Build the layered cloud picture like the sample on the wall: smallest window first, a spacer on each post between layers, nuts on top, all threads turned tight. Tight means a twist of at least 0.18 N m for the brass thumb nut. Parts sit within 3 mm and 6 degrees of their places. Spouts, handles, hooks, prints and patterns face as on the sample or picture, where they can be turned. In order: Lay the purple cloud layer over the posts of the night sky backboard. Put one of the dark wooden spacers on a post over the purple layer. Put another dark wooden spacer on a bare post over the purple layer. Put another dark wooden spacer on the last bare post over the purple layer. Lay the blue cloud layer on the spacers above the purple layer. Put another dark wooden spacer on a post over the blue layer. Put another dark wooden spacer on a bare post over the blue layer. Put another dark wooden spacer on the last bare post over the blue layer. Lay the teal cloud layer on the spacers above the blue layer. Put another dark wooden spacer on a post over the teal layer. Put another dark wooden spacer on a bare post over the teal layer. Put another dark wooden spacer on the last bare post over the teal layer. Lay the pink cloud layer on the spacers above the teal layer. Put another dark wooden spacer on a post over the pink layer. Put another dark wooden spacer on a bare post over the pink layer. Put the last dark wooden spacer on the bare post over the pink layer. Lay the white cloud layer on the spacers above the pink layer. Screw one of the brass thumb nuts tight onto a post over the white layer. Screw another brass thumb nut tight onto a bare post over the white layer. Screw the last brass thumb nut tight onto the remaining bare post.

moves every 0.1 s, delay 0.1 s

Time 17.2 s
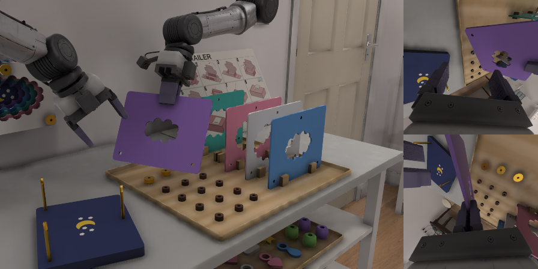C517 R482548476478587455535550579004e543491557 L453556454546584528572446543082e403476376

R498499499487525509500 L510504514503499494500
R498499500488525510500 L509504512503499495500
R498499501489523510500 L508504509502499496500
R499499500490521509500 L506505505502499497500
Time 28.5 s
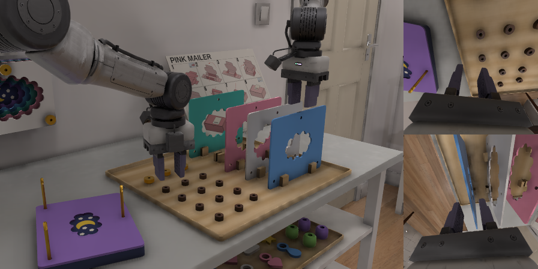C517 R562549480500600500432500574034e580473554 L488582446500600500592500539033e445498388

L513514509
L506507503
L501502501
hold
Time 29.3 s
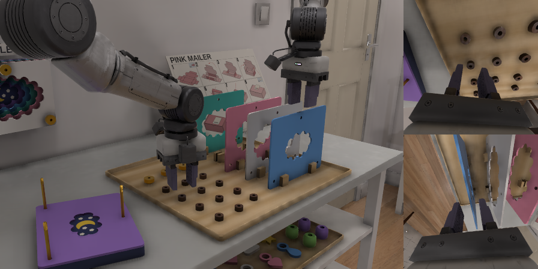C517 R561549480500600500432500574034e580473554 L491587449500600500592500539033e449499392

L499517501500501500468e502503511
L500514500e501502509
L500508500500500500500e501501505
L501503500e501501502
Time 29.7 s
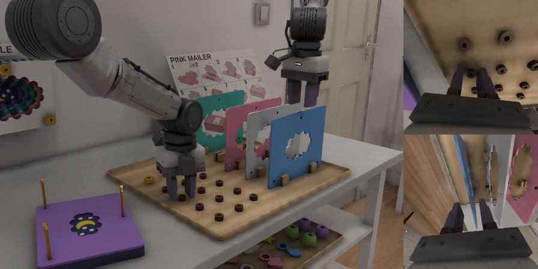C517 R561549480500600500432500574034e580473554 L491594449500600500593500538024e450500396

hold
hold
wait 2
L500493500
L499485499
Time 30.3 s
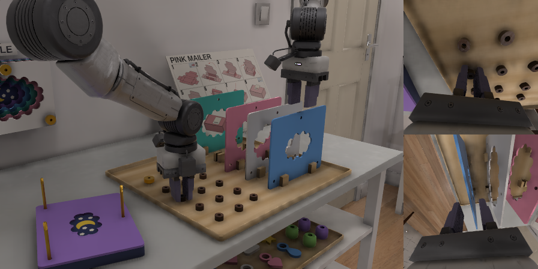C517 R561549480500600500432500574034e580473554 L491594449500600500592500538016e450501396

L497474497
L495465494
L490458489e482490475
L485458484e477487473
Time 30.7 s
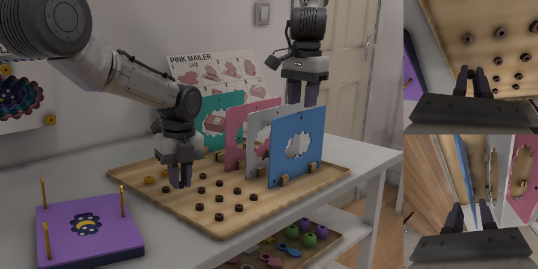C517 R561549480500600500432500574034e580473554 L490582448500600500592500538016e445498388

L477464477
L471473471
L466485466
L465495465
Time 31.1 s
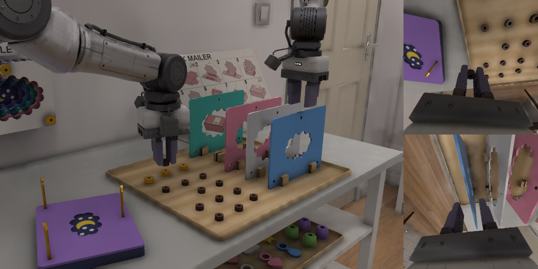C517 R562549480500600500432500574034e580473554 L482569439500600500592500538016e437492378

L466500466e473477476
L471502470e476479481
L478502478
L486502486
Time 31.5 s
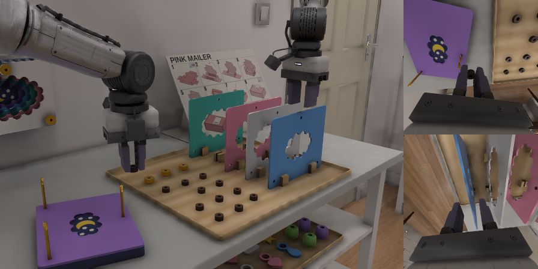C517 R561549480500600500432500574034e580473554 L468568425500600500592500538016e426482367

L493501494
hold
hold
hold
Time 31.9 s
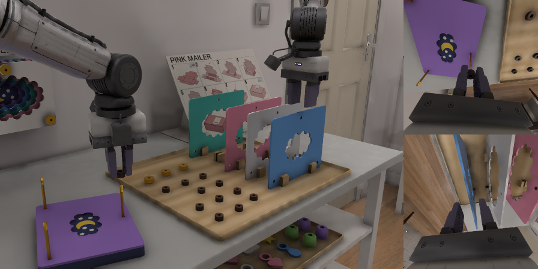C517 R561549480500600500432500574034e580473554 L464568421500600500592500538016e424480365

L500501500
L500503500
L500505500
L500506501
L500506500
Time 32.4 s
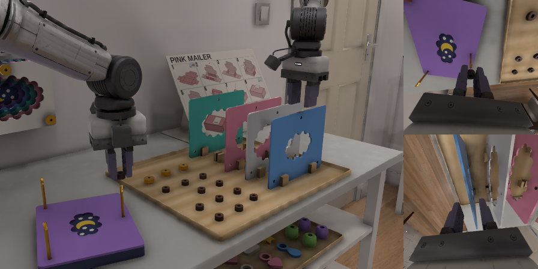C517 R561549480500600500432500574034e580473554 L464569422500600500592500538016e424480365

L500505500
L500505500
L500505500
L500506500
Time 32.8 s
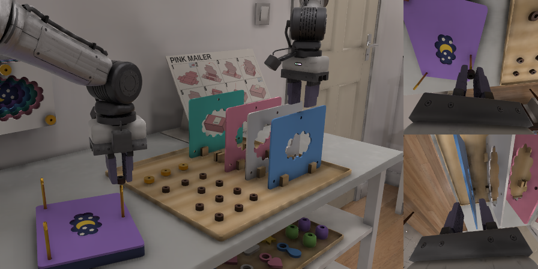C517 R561549480500600500432500574034e580473554 L464572422500600500592500538016e424481366

L500506500
hold
L500502500
hold
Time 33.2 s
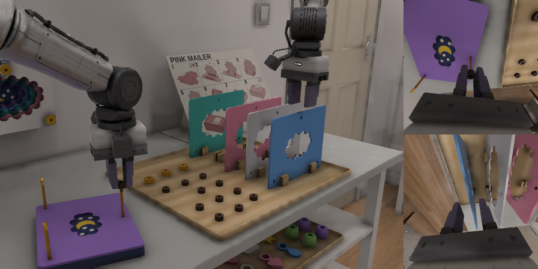C517 R561549480500600500432500574034e580473554 L464574422500600500592500538016e425482366

hold
hold
L500506500
L500514500
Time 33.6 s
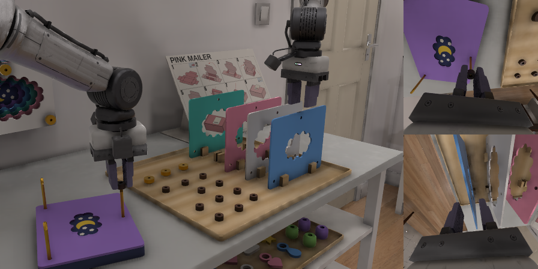C517 R561549480500600500432500574034e580473554 L464574422500600500592500538016e425482367

L500522500
L501526500
L500526500
L500523500500500500510e504509512
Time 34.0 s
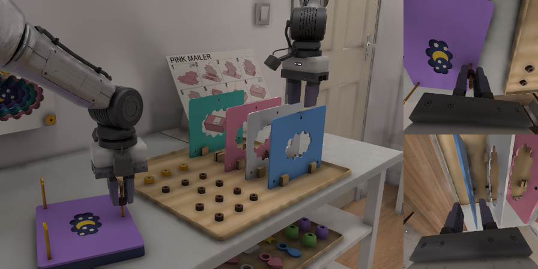C517 R561549480500600500432500574034e580473554 L464584421500600500592500538016e428485369

L499515500500500500509
L500507501
hold
hold
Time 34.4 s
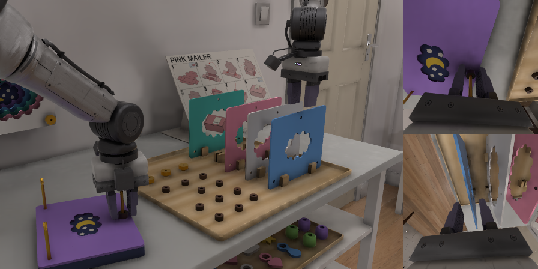C517 R561549480500600500432500574034e580473554 L464589422500600500592500538025e429487373

hold
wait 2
L500492500
L500482500
L500467499
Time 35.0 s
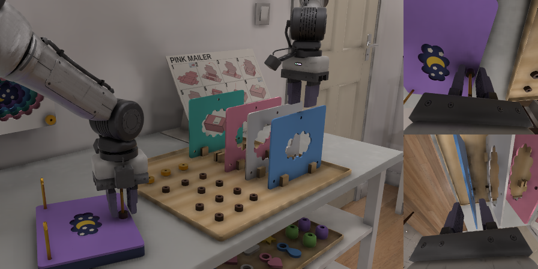C517 R562549480500600500432500574034e580473554 L464586422500600500592500538025e428486371

L501458502500500500507
L507460514
L514470529e502507509
L521488543e511520525
